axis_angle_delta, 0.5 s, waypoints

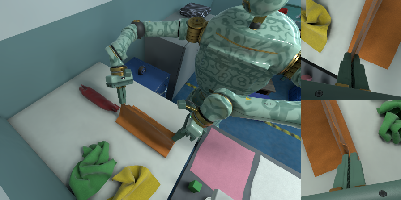R 624 -305 907, 40 42 -81, 92 -16 37, 2. L 622 -26 908, 43 -30 -85, -90 -17 -40, 2. Base. Camera 854 4 1405, -50 -34 -79, -61 79 4

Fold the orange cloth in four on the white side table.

right position: 5.3 0.1 3.9; rotation: 0.52 0.76 0.38 4.9; gripper: 0.3
left position: 5.1 0.1 3.8; rotation: -0.14 0.95 -0.29 4.5; gripper: 0.3
base: 0.0 0.0 0.0
